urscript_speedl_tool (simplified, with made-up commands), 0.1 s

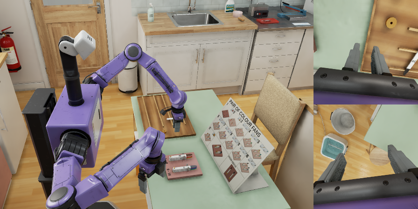R -8 858 739, 0 100 0, 66 0 75, 94. L 122 1033 1282, 0 100 -1, -18 0 98, 28. Base. Camera 1910, 1 56 83, 100 -1 0

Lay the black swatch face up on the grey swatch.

right: speedl(in_tool([0.000, 0.000, 0.000, 0.00, 0.00, 0.00]), a=5)
right: rq_move(0)
left: speedl(in_tool([-0.038, 0.222, 0.013, 0.00, 0.00, 0.00]), a=5)
left: rq_move(179)
set_base([0.000, 0.000, 0.00])
